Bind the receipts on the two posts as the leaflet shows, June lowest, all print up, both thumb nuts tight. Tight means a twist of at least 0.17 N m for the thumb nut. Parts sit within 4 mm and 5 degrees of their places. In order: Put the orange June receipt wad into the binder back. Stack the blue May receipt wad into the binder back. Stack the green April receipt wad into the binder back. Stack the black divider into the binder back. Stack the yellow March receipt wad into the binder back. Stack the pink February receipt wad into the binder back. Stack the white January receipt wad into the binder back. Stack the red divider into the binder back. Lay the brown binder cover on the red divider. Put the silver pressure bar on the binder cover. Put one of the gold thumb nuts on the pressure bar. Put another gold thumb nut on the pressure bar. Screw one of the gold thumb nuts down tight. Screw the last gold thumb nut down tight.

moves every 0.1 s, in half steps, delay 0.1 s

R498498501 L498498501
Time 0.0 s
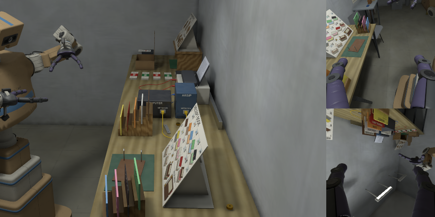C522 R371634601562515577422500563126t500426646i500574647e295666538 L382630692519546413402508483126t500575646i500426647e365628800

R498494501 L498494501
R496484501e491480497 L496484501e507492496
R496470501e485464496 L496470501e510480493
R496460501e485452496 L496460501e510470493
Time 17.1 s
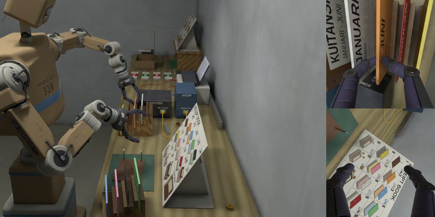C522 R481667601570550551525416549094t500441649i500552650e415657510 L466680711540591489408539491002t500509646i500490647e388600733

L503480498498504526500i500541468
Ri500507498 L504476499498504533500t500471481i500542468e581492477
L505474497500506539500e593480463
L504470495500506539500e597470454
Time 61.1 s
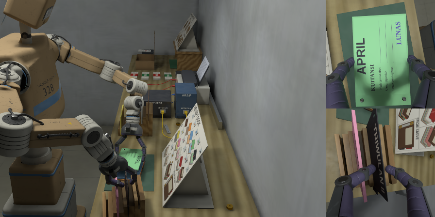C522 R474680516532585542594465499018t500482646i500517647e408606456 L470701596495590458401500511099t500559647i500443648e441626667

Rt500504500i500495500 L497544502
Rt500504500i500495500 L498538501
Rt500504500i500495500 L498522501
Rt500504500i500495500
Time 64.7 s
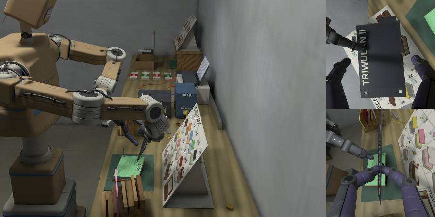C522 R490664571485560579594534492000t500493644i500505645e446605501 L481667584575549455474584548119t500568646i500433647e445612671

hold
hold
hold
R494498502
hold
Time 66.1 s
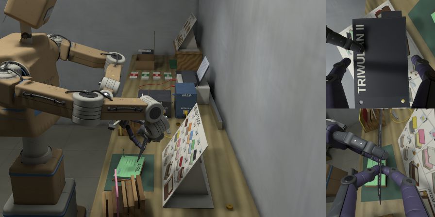C522 R490664571485560579594534492000t500493644i500505645e446605500 L487670582575552459467583545119t500568646i500433647e444617669

hold
L497496502t500493501i500506500
Lt500487500i500512500
Lt500488500i500512500
Lt500498500i500503501
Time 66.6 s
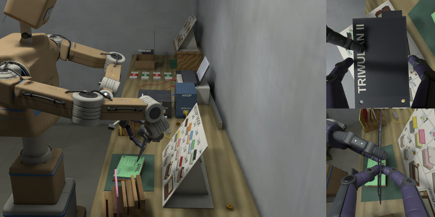C522 R490664571485560579594534492000t500493644i500505645e446605500 L487669582575552459467583545103t500560646i500440647e444617669

Lt500500501i500501501
Lt500498501i500503501
Rt500521487i500469479
Rt500508497i500488495 Lt500496500i500504500
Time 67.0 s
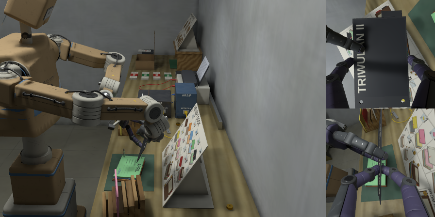C522 R490664571485560579594534492000t500493644i500505645e446605500 L487669582575552459467583545102t500559646i500441647e444617669

R496496501t500499500i500501500
Rt500497500i500503500 Lt500496500i500504500
Rt500496500i500505500
Rt500482500i500520500 Li500504501
Rt500469500i500532500
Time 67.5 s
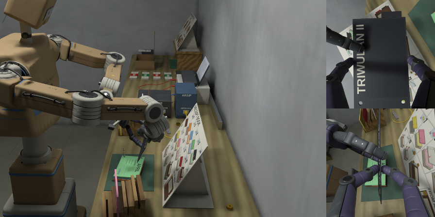C522 R490664570485560579594534492002t500490645i500508645e446605500 L487669582575552459467583545101t500559646i500441647e444617669

Rt500462501i500539501
Rt500461501i500540501
Rt500462500i500540500
Rt500475499
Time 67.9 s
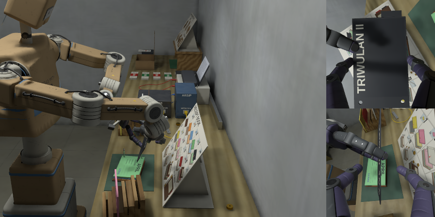C522 R490664570485560579594534492090t500445647i500551648e446605500 L487669582575552459467583545101t500558646i500441647e444617669

Rt500486499i500516499
Rt500497499
hold
Rt500501500
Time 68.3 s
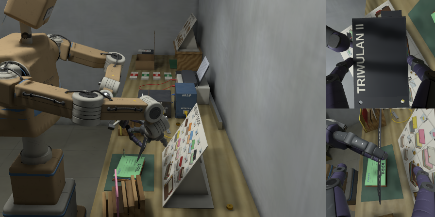C522 R490664570485560579594534492126t500425646i500574647e446605500 L487669582575552459467583545101t500558646i500441647e444617669

hold
hold
R496496501
R496492498
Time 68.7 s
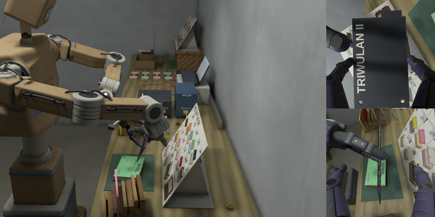C522 R490664570485560579594534492126t500426646i500574647e446605500 L487669582575552459467583545101t500558646i500441647e444617669

R501478487499500498500
R505464479498498494500 L497498502
R500470486493494483500 L492502506497500507500
R493482500490492471500 L487510506496498515500
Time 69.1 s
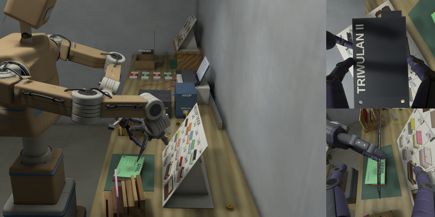C522 R491660568486560579594532492126t500426646i500574647e446602499 L487670582575552459467583545101t500558646i500441647e444617669

R488492511489492466500 L481518508494498526500e491526511
R486494512488490465500 L476522511492498534500e490524514
R485496513488490465500 L475524512491496537500e491518508
R486496515486490466500 L476524511491496537500
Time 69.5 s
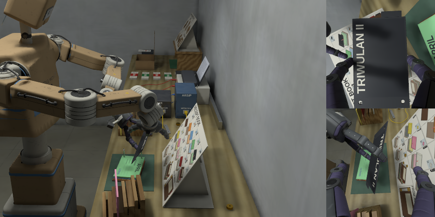C522 R490658569498570572600506497126t500426646i500574647e442600490 L483674584564564457450577540101t500558646i500441647e442622672

R486498515485490464500 L477524508493494539500
R487496513488490465500 L478522510494492538500
R487496513488492465500 L480520509496492537500
R487498513488490465500 L481520508496490537500
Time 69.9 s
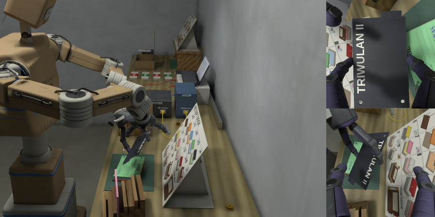C522 R489659571510575566599483504126t500426646i500574647e441600487 L478680585548576456431564534101t500558646i500441647e441624672

R487498513488490465500 L481520508496488537500
R486498512488490465500 L481518508496488537500
R486498515488492465500 L481518508497488538500
R486498515486492466500e502496503 L483516507497488538500
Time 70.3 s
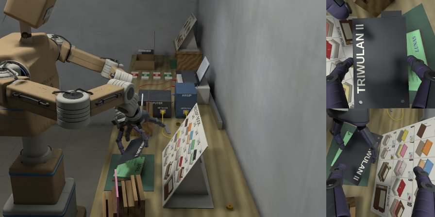C522 R487659573527576560589457514126t500426646i500574647e440600485 L474685587528586457412541525101t500558646i500441647e441624669

R487498513486490466500e503494505 L483516507497486536500
R487498513488490465500 L486516507499486534500
R485498513488490465500 L486518507497486536500
R486500512488490465500 L486520507498488533500
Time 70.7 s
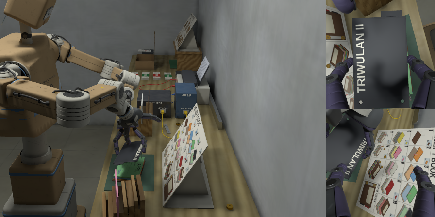C522 R485659576540573555576440524126t500426646i500574647e440600485 L471689588511590458403519517101t500558646i500441647e442625666

R487500513487490463500 L487530506498490523500
R487500513488492465500 L492536503499494513500
R487500513488492465500 L495526503
R487498513488490465500
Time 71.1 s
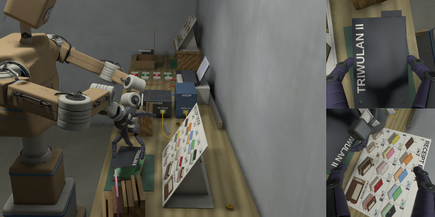C522 R483659578555566552557425535126t500426646i500574647e440603486 L469696589498590457400502510101t500558646i500440647e441627663

R487498513488490465500e498526504
R487498513488490465500 Le504490499
R490500510491492472500
R492500506494496480500
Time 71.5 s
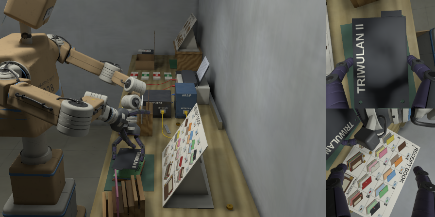C522 R482659580566555551533417545126t500426646i500574647e440608487 L468697589497590457400501510101t500558646i500440647e441627663

R495498503497498488500
hold
hold
hold
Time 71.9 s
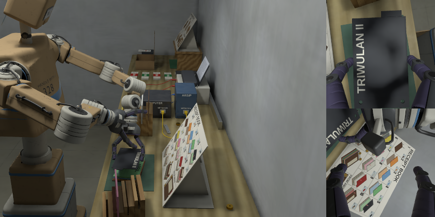C522 R481659581570550551524416549126t500426646i500574647e439612486 L468697589497590457400501510101t500558646i500440647e441626663

hold
hold
hold
R498496501
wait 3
L501498519501500502500
L502500535
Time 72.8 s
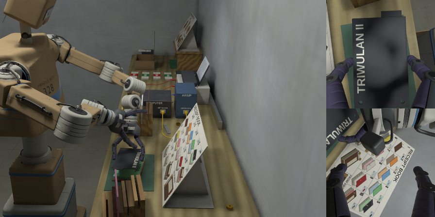C522 R481659581570550551524416549126t500426646i500574647e439612486 L468697589497590457400501510101t500558646i500440647e441626663

L502502532499500503500
L500502517
L498504508
L497504502
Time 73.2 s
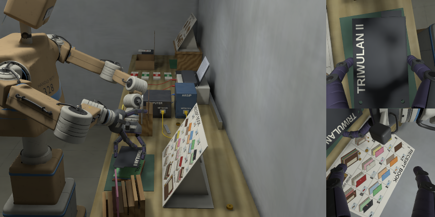C522 R481659581570550551524416549126t500426646i500574647e439612486 L469698595496590457400500510101t500558646i500440647e441626667

L497508502
L497508502
L498510501
L497510499
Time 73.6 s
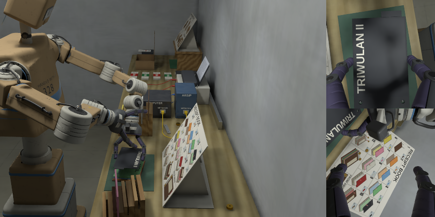C522 R481659581570550551524416549126t500426646i500574647e439612486 L469700595495590457400500510101t500558646i500440647e441627667

hold
hold
hold
L498514501
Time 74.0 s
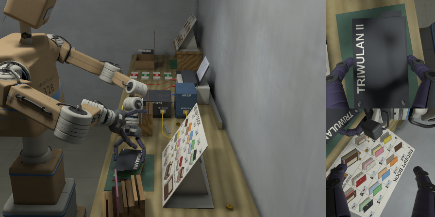C522 R481659581570550551524416549126t500426646i500574647e439612486 L469702594495590457400500510101t500558646i500440647e440628666

L498530501
L497534502
L497530502
L497516502
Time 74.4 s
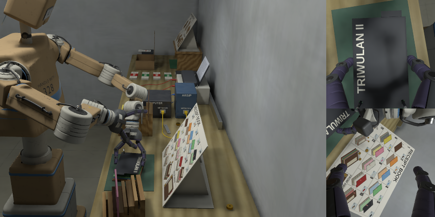C522 R481659581570550551524416549126t500426646i500574647e439612486 L469707595495590457400499510101t500558646i500440647e439630665

hold
L497498502
hold
Lt500498500i500504500
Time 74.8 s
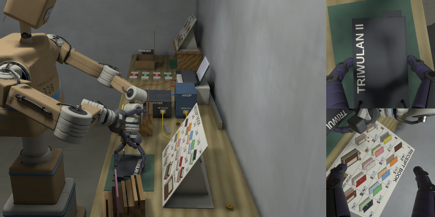C522 R481659581570550551524416549126t500426646i500574647e439612486 L469709595496590457400500510101t500558646i500440647e439631664

L498500501t500499500i500501500
Lt500501500i500499500
Lt500503500i500497500
Lt500505500i500495500
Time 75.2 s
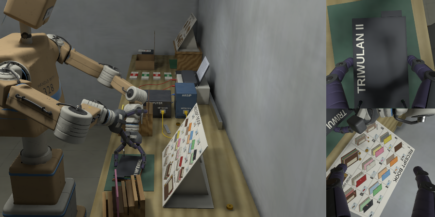C522 R481659581570550551524416549126t500426646i500574647e439612486 L469710595495590457400500510103t500559646i500440647e439631664

Lt500515500i500487500
Lt500512500
hold
Lt500502500
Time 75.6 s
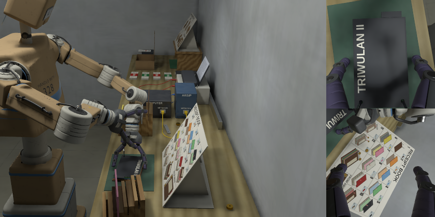C522 R481659581570550551524416549126t500426646i500574647e439612486 L469710595496590457400500510126t500572646i500428647e439631664

Lt500501500
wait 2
L496494501
L497482502
L497466507
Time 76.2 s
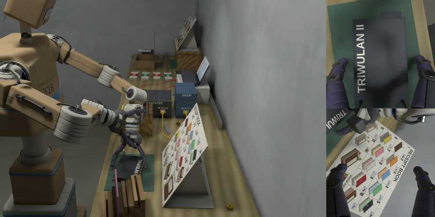C522 R481659581570550551524416549126t500426646i500574647e439612486 L469709595496590457400500510126t500575646i500426647e439631664

L497450514
L496442522
L497446524
L496462519
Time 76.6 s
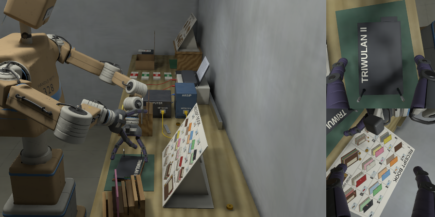C522 R481659581570550551524416549126t500426646i500574647e439612486 L469700597496590457400500509126t500574646i500426647e440628669

R498498501 L498480511
L498490504
hold
hold
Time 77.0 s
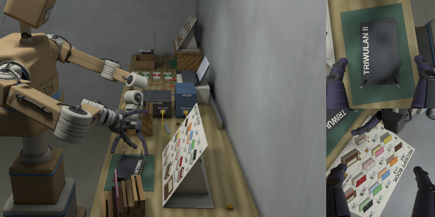C522 R481659581570550551524416549126t500426646i500574647e439612486 L469696600496590457400500509126t500574646i500426647e441626672

L493490522503500498500t500495500i500506500
L488482547504498495500t500487500i500512500e499482544
L482472573507498493500i500512500e493470572
L477466591509498492500t500490500i500511500e489458584
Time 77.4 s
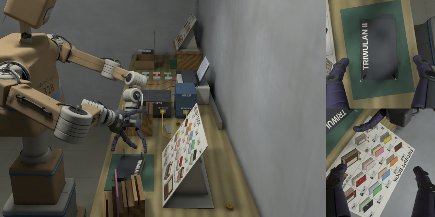C522 R481659581570550551524416549126t500426646i500574647e439612486 L468694604498591459400502509121t500569646i500432647e440625677

L476462601509496492500t500493500i500511500e482458587
L476462603509496492500t500495500i500511500e474450590
L474464604509496492500t500495500i500511500e467456583
L473468603509496492500t500494500i500511500e457464580
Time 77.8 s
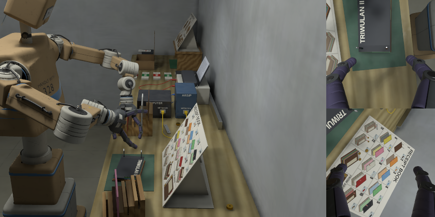C522 R481659581570550551524416549126t500426646i500574647e439612486 L464687624505593464401508506095t500557646i500446647e436616696

L475470602509496492500t500493500i500511500e451460577
L473474603509496492500t500492500i500511500e443462573
L472476601507496493500t500492500i500512500e433470569
L471480604506494491500t500492500i500512500
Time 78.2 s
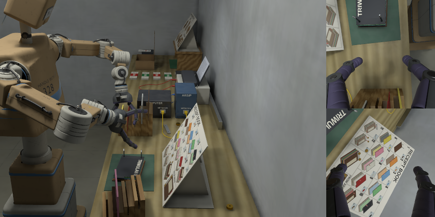C522 R481659581570550551524416549126t500426646i500574647e439612486 L459681646513595470401515504075t500550646i500458647e425608713

L472486606508494490500t500492500i500512500
L474490604508494490500t500492500i500512500
L476494603507492488500t500489500i500513500
L477496605508492487500t500488500i500512500
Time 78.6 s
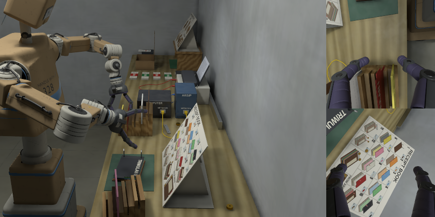C522 R481659581570550551524416549126t500426646i500574647e439612486 L454678669521595475402522501052t500540646i500471647e407604727

L478502607508492487500t500488500i500506500
L481506607507490486500t500488500i500505500
L481508604507490486500t500488500
L484506598507490486500t500493497i500514495
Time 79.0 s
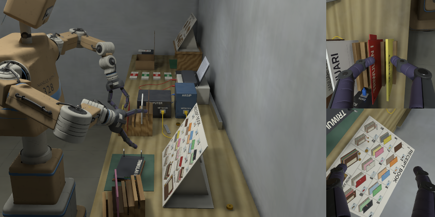C522 R481659582570550551524416549126t500426646i500574647e439612486 L450679695533593482406533495025t500524646i500482647e381598734

L487506581507492488500t500496500i500501500
L489504558506494491500t500498500i500499500
L494500531
hold
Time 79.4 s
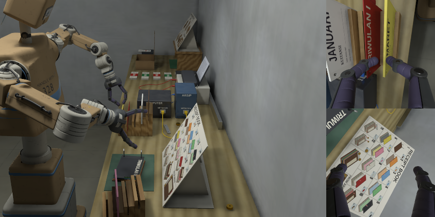C522 R481659582570550551524416549126t500426646i500574647e439612486 L448681710540591488408539492015t500518646i500487646e373595735

hold
hold
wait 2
L498496494
hold
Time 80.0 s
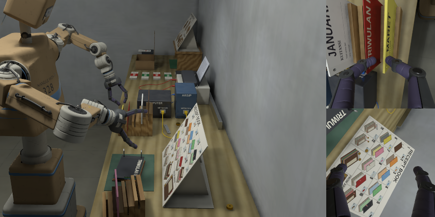C522 R481659581570550551524416549126t500426646i500574647e439612486 L448681711541591488409540492016t500517646i500484646e372595735

hold
hold
L498518497
L499538496
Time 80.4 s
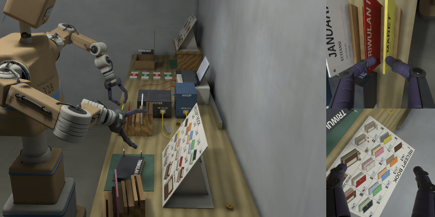C522 R481659581570550551524416549126t500426646i500574647e439612486 L449681710541590488409540492016t500517646i500484646e372595735

L499546498502500499500
L498540497
L496524498
hold
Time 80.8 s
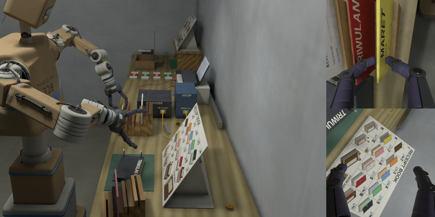C522 R481659582570550551524416549126t500426646i500574647e439612486 L449691710541591489409540492016t500517646i500484646e376598735

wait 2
L499496498
hold
L500496500
hold
L499496498
